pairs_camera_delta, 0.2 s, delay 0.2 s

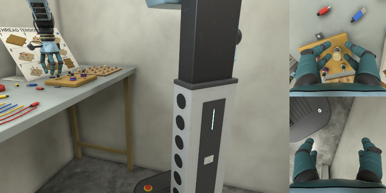R 362 190 1155, -7 86 50, 0 -50 87, 112, tips 19 -66 131, 19 66 131, -19 66 131, -19 -66 131. L -433 -122 922, 1 95 31, -80 -18 58, 32, tips 19 25 131, 19 -24 131, -19 -25 131, -19 24 131. Base. Camera 1076, -1 -95 -31

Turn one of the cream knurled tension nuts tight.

R: position x=+0 y=+0 z=+0 rotation rx=+0.0 ry=+0.0 rz=+0.0 thumb thumb_x=+0 thumb_y=+0 thumb_z=+0 index index_x=+0 index_y=+0 index_z=+0 middle middle_x=+0 middle_y=+0 middle_z=+0 ring ring_x=+0 ring_y=+0 ring_z=+0 | L: position x=+15 y=-2 z=+4 rotation rx=-0.8 ry=-56.4 rz=-18.5 grip=+4 thumb thumb_x=+0 thumb_y=+1 thumb_z=+0 index index_x=+0 index_y=-2 index_z=+0 middle middle_x=+0 middle_y=-1 middle_z=+0 ring ring_x=+0 ring_y=+2 ring_z=+0 | base forward=+0 left=+0 turn_left=+0.0
